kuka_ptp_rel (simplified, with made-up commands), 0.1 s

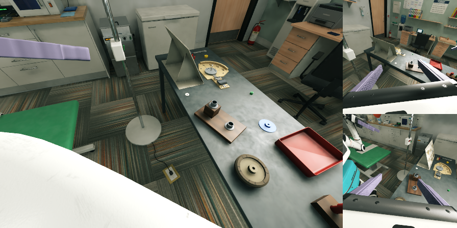R joints 40 57 2 115 -65 92 -19, 404 -206 400, 22 80 -55, 94 -33 -9, 128. L joints 8 47 73 142 -76 107 26, 319 356 432, 85 -36 -39, -26 -92 28, 128. Torso joints 385. Base. Camera 141 31 570, 59 26 -77, 40 -92 0

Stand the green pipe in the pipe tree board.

R: PTP_REL {A1 -5.20, A2 2.76, A3 4.32, A4 0.42, A5 -1.08, A6 1.56, A7 2.72}
R: GRIP(100.0)
L: PTP_REL {A1 0.05, A2 0.26, A3 -0.11, A4 -0.08, A5 0.02, A6 -0.10, A7 0.16}
SET_torso({t1 -1.0})
